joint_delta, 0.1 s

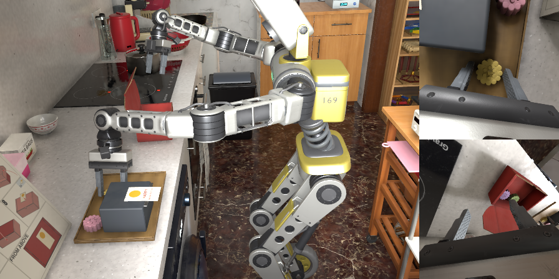R joints 92 38 -63 65 -84 99 -22, 566 -225 174, 13 38 -92, -79 59 13, 76. L joints 95 40 -101 58 -100 91 -75, 572 400 26, 1 31 -95, 100 -4 0, 57. Torso joints 368. Base. Camera 174 1309 684, 11 -88 -47, -99 -10 -5

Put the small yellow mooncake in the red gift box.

L501500500500500501500484 B500500500
